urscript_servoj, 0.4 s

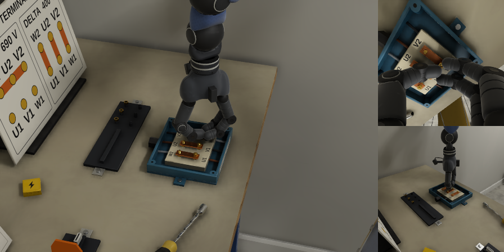R joints 113 40 -123 118 -67 10 -79, 662 -217 833, -5 2 -100, -46 -89 1, 0, tips 0 -10 158, 15 11 160, -15 3 156. Torso joints 591. Base. Camera -25 680 1718, 50 -62 -60, -77 -64 2
servoj([1.9747, 0.7033, -2.1428, 2.0523, -1.1640, 0.1784, -1.3754])
rq_move(255)
set_thumb([0.000, -0.010, 0.158])
set_index([0.015, 0.011, 0.160])
set_middle([-0.015, 0.003, 0.156])
set_torso([0.591])
set_base([0.000, 0.000, 0.0000])

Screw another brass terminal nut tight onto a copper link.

servoj([1.9333, 0.7387, -2.0795, 2.0571, -1.1858, 0.1416, -0.6004])
set_thumb([0.000, -0.008, 0.157])
set_index([0.015, 0.007, 0.158])
set_middle([-0.015, 0.007, 0.159])
set_base([0.000, 0.000, -0.0001])
